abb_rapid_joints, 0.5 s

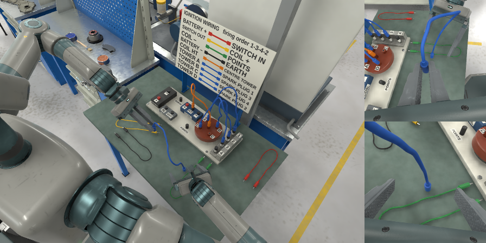R joints 20 71 -66 136 23 -33 30, 413 -213 69, 46 54 -70, 76 -65 0, 120. L joints 94 37 -106 135 64 -37 22, 439 -38 262, 8 -69 -72, -100 -6 -5, 14. Torso joints 853. Base. Camera 31 -410 1005, 53 30 -80, 49 -87 1
T_ROB_R: MoveAbsJ [20.1,71.4,-65.7,136.3,22.9,-33.5,29.8], vmax, fine, tool0;
T_ROB_R: g_MoveTo 120.4;
T_ROB_L: MoveAbsJ [93.6,36.6,-105.6,135.2,63.9,-37.4,21.9], vmax, fine, tool0;
T_ROB_L: g_MoveTo 14.1;
Set_torso [852.6];
Set_base [0.0,0.0,0.0];

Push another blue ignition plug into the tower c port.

T_ROB_R: MoveAbsJ [20.1,71.4,-65.7,136.3,23.0,-33.4,29.8], vmax, fine, tool0;
T_ROB_L: MoveAbsJ [87.8,35.5,-104.8,134.3,57.7,-37.2,25.6], vmax, fine, tool0;
T_ROB_L: g_MoveTo 0.0;
Set_base [0.0,-0.2,0.0];
